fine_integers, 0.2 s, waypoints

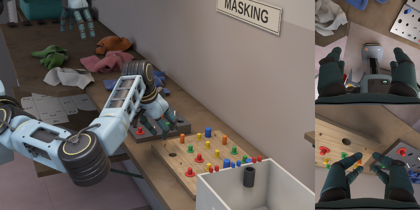R 458 -367 75, 44 5 -90, -10 99 1, 21, tips 18 -19 131, 19 19 131, -19 18 131, -19 -18 131. L 486 103 271, 0 0 -100, 0 -100 0, 112, tips 19 66 131, 19 -66 131, -19 -66 131, -19 66 131. Base. Camera -342 -1242 667, 61 68 -40, 75 -67 0
45837,-36683,7536,-1360,26788,393,2090,1842,-1852,13121,1857,1858,13115,-1857,1812,13141,-1857,-1830,13101,48627,10252,27141,-31405,-19,35,11170,1857,6610,13104,1857,-6608,13104,-1857,-6608,13104,-1857,6614,13101,0,0,0

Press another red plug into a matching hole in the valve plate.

44329,-43832,7438,843,26905,-224,2092,1846,-1846,13124,1857,1817,13120,-1857,1804,13133,-1857,-1842,13096,48618,10262,27139,-31407,-17,17,11170,1857,6610,13104,1857,-6608,13104,-1857,-6608,13104,-1857,6614,13102,-2,25,-1
